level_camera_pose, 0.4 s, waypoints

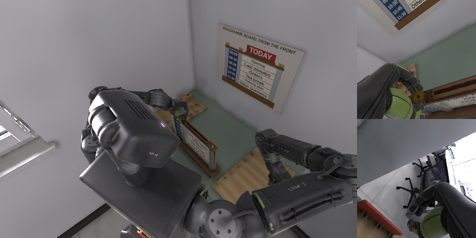R 293 799 304, -24 92 -30, 63 -8 -77, 13, tips 15 33 124, 24 61 125, 6 60 125, -10 40 66, -21 39 60. L -67 691 640, -1 100 0, -61 -1 -79, 17, tips 17 -32 124, 24 -64 125, 6 -64 124, -10 -40 62, -21 -39 56. Base. Camera 939, -9 73 67, 99 12 0
R573700326476592470563492423013t500500500i500500500m500500500r500500500l500500500 L483673410499600500439499421017t500500500i500500500m500500500r500500500l500500500 B500500500

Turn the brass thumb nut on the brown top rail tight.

Ri500501500 L483673411499600500401499485002t500481494i499510497m500510496r500500496l500500497
